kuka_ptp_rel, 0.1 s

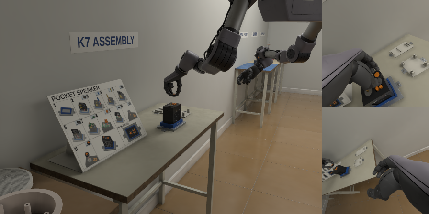R joints 25 0 68 53 -96 7, 474 -77 193, -66 63 -41, 75 48 -46, 43, tips 15 18 124, 23 76 126, 5 76 125, -11 40 66, -27 37 59. L joints -31 28 115 -6 -56 70, 334 428 171, 12 -12 -99, -73 -68 0, 19, tips 15 -28 124, 22 -63 126, 5 -62 125, -12 -43 56, -28 -40 50. Torso joints 654. Base. Camera -999 869 491, 93 -26 -27, -27 -96 0

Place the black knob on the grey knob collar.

R: PTP_REL {A1 0.07, A2 0.04, A3 -0.06, A4 0.02, A5 -0.01, A6 -0.01}
R: GRIP(43.3)
L: PTP_REL {A1 -3.06, A2 2.88, A3 -0.16, A4 -0.69, A5 1.94, A6 4.82}
L: GRIP(4.4)
